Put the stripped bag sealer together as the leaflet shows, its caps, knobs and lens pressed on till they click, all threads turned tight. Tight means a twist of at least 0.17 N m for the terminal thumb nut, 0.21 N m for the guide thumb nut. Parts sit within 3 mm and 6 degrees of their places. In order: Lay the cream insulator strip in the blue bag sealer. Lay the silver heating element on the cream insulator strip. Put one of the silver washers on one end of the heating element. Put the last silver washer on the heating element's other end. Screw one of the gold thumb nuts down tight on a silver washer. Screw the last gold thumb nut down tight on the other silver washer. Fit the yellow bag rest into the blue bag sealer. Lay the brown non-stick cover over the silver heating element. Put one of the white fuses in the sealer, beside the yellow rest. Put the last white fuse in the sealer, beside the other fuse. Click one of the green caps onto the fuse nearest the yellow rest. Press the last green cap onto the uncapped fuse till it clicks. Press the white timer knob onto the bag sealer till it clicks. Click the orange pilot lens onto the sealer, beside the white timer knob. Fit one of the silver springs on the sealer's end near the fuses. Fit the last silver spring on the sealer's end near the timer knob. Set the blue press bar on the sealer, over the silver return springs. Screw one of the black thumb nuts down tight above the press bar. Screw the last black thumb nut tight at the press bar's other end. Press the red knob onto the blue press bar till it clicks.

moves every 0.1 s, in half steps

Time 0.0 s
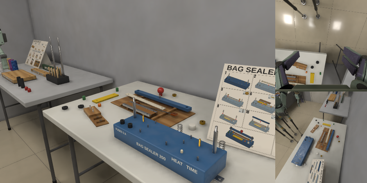C519 R352546478500600500424500565120e281518433

R500500500500500500460
R511504505500504500460
R528510510500512500460
R552522522500522500460
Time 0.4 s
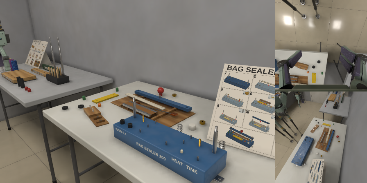C519 R356548479500600500428500569106e282518435

R577530531500532500460e541500573
R592536537500538500460e553500584
R598538538500540500460e562502588
R598538538500538498460e565510584
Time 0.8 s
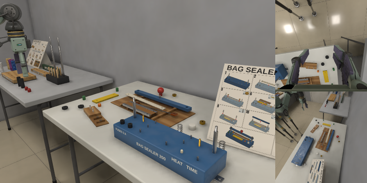C519 R375555486499600499449501586070e293518452

R598538538502540498460e570514581
R598538538502540498463e573516576
R598538538502540498500e579516571
R598538538500540498500e582520565
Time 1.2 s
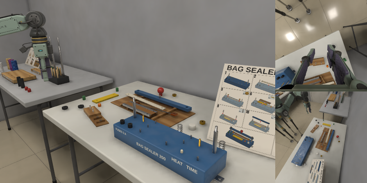C519 R395563494500600500475500597033e308521468

R600538539500540498500e585522560
R596538540502540498500e586524554
R598538540502540498500e590526549
R598538538502540498500e591528543
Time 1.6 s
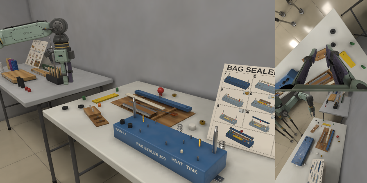C519 R415571502499600499503501600028e327526479

R598538538502540498500e593526535
R598538538502540498500e594524529
R598540540500540498500e597526524
R600538541500540498500e598528518
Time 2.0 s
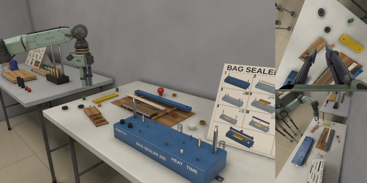C519 R435579510499600499531501595028e347531486

R598538540502540498500e600530512
R598538540502540498500e603526505
R596540540502540498500e603524496
R583534533502534498500
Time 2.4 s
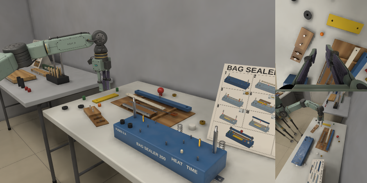C519 R453586516499600499553501584028e369537487

R562524524502526498500
R537514516502516498500
hold
hold
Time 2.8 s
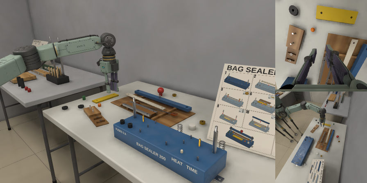C519 R462589520499600500564501577028e379539485

hold
hold
B505500498
B517498493
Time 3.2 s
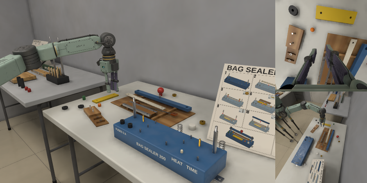C519 R463589520500600500564500577028e379539485

B533496486
B547495479
B555494475
B559494474
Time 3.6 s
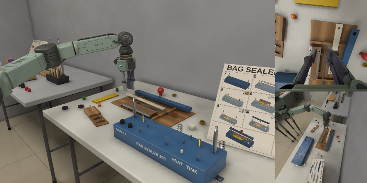C519 R487589524500600500568500573028e399539493

B555494476
B546495480
R500500500 B530496487
B514498494
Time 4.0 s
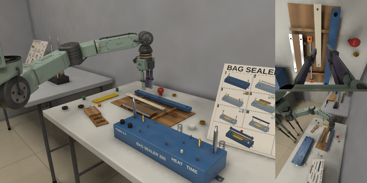C519 R507590527499600500572501570028e421539502

hold
hold
hold
hold
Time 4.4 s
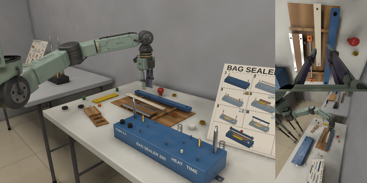C519 R508589527500600500572500569028e422539502

hold
hold
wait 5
R497514497502500502511
R495532495503500503500
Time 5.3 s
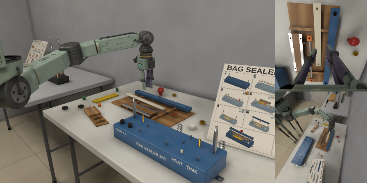C519 R508590527499600500572500569029e422540502

R492552492505500505500
R490562490505500505500
R493554492505500503500
R497540495e497510503
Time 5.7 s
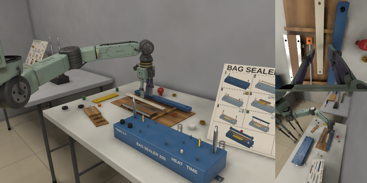C519 R506601525496600504572500569039e420545503

R498530498
R500524500
R500516500
R500506500
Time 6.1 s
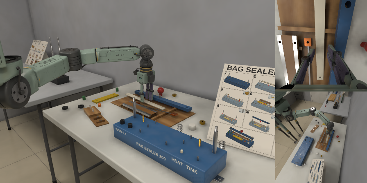C519 R506606525496600505572500569039e420546504

R497500495
R493500494
R495500495
hold
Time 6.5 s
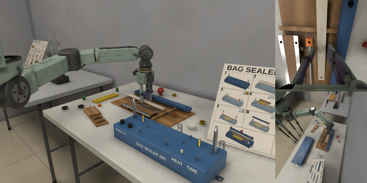C519 R505606524496600505572499569039e418546504

R503500503
R507504508
R505508505
R502510502
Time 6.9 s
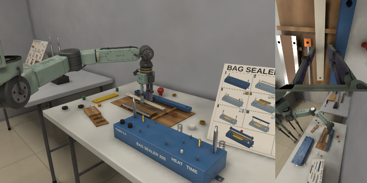C519 R506607525496600504572500569039e420547504

R500508500
hold
hold
R500498500500500502480
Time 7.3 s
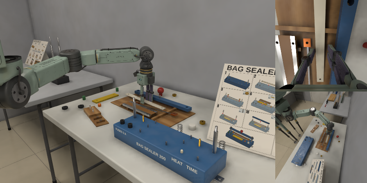C519 R506608525496600504572500569039e420548504

hold
R502500500500500500500
hold
hold
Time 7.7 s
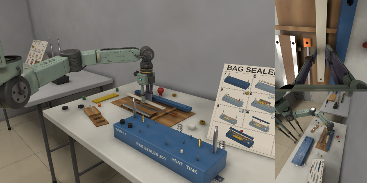C519 R506608525496600504572500569025e420547504

hold
R500500500500500500492
hold
hold
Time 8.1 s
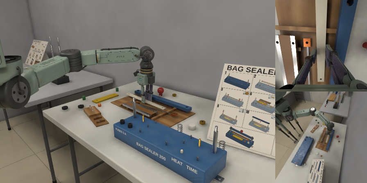C519 R506608525496600504572500569025e420547504

hold
R503484495497500497500
R510468484495500495500
R528456457493500492500
R544460430495500495500e523482489
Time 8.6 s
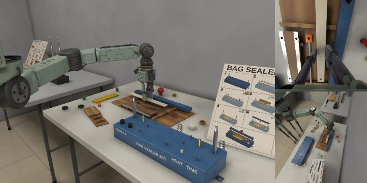C519 R508603521499600501572500570025e420546503

R556468414e543480481
R556478412e546486477
R557480410e549486474
R555480408
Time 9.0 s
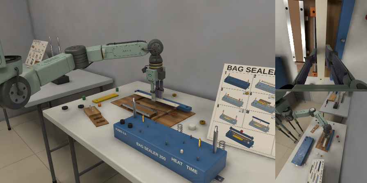C519 R520597503500600500572500569025e430543499

R552480405
R546480404498502500500
R539480400e543486471
R530480400e537482471
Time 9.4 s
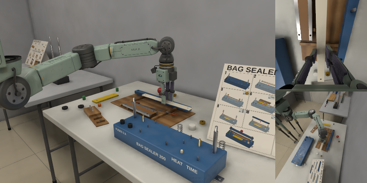C519 R528594486500600500573500569025e440541493

R521478396e535484473
R513480394e528488475
R503480394
R495480392
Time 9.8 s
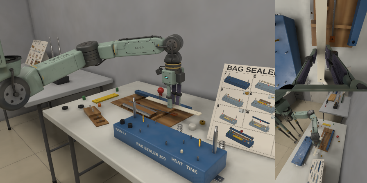C519 R532589461500600500573500569025e446538487

R486480397
R481480393500502500500e519484480
R478480397e517476477
R477482399
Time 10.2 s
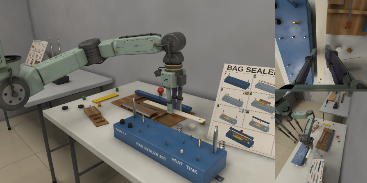C519 R528585440501600501573499568025e450534483

R475486398
R478494407
R484508433
R491522459e513504489
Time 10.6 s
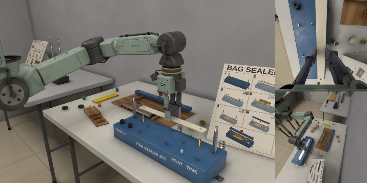C519 R524584421500600501573499568025e454533478

R497518485
R499508496
hold
hold
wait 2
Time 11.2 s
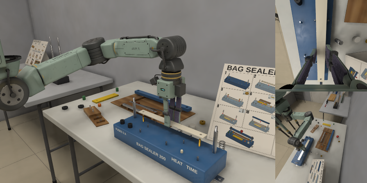C519 R523586419500600500573500568025e455534478

hold
R500508502
R499518504
R501524504
R502522502
